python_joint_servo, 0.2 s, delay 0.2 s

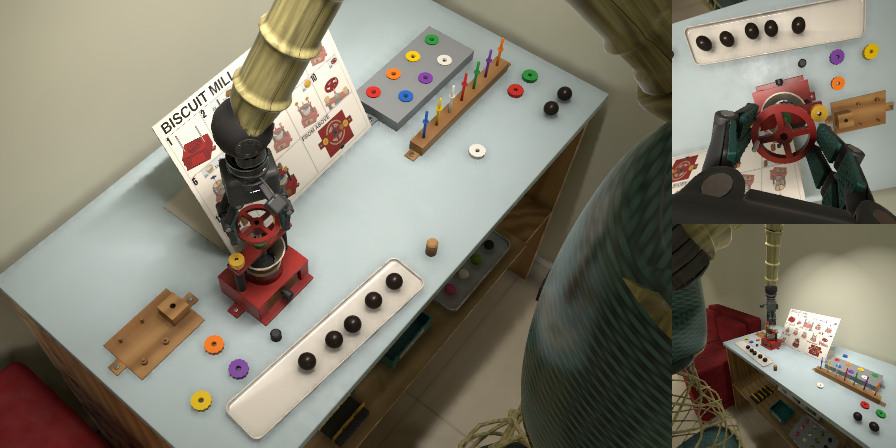R joints 131 -7 24 108 -32 -27 85, 677 32 998, 0 0 -100, 57 82 0, 74. Torso joints 792. Base. Camera 146 552 2062, 33 -46 -83, -81 -58 0
arm.servo_j([2.279, -0.120, 0.421, 1.882, -0.567, -0.470, 1.492])
arm.gripper.move(0.074)
torso.move(0.792)
base.move(0.000, 0.000, 0.000)

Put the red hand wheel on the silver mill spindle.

arm.servo_j([2.250, -0.141, 0.400, 1.876, -0.568, -0.427, 1.496])
arm.gripper.move(0.064)
base.move(0.000, 0.000, 0.001)
